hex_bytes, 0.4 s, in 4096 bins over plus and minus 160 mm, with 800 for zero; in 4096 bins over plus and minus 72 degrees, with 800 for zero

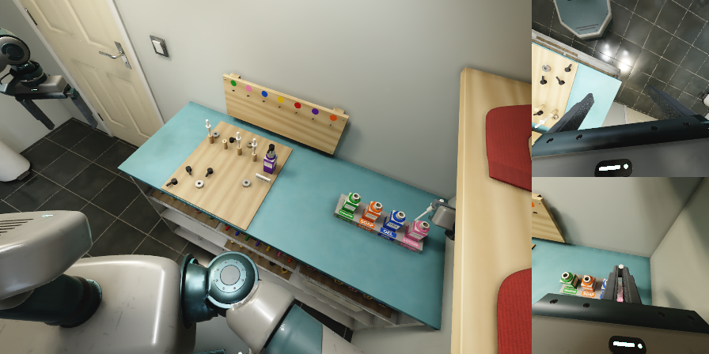R 543 610 330, 31 64 70, 91 1 -41, 10. L -635 587 602, 0 100 0, -99 0 -11, 128. Base. Camera 894, 3 82 57, 100 -4 0

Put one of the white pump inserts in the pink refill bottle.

7DD9538E17F080080EF247FD7FC802800800800000800800800
